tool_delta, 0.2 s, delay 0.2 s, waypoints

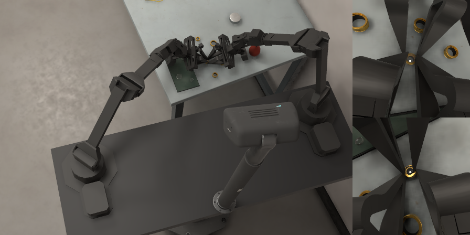R 218 1694 973, -68 72 -11, -15 1 99, 16. L 197 1685 971, 71 70 6, 8 1 -100, 11. Camera 1705, 4 92 38, 100 -4 0

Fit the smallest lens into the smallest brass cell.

R500499499500500500498 L501500500500500499502
